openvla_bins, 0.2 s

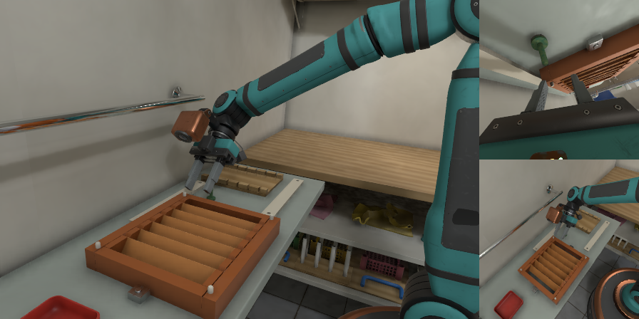R -95 61 745, -34 85 -40, 83 7 -55, 46. Camera 345, 6 -95 -30

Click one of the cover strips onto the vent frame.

108 128 142 133 116 136 107
